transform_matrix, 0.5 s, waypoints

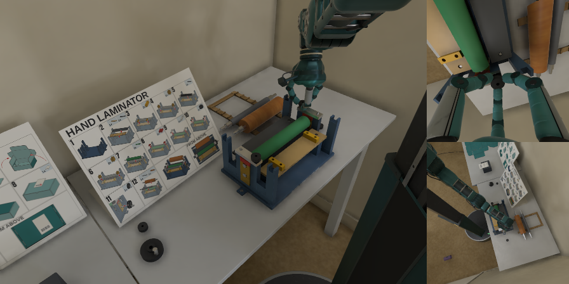R -11 -482 154, -2 -15 -99, -10 -98 15, 21, tips 0 -19 152, 16 9 151, -17 10 152. Base. Camera 253 295 695, 3 -75 -66, -100 2 -7
matrix: 0.995 -0.100 -0.019 -0.011 -0.102 -0.984 -0.149 -0.482 -0.004 0.150 -0.989 0.154; gripper: 0.021; thumb: 0.000 -0.019 0.152; index: 0.016 0.009 0.151; middle: -0.017 0.010 0.152
base: 0.000 0.000 0.000

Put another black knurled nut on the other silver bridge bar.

matrix: 0.323 -0.936 -0.144 -0.013 -0.947 -0.318 -0.056 -0.483 0.007 0.154 -0.988 0.153; gripper: 0.006; thumb: 0.000 -0.011 0.148; index: 0.005 0.003 0.146; middle: -0.009 0.002 0.147
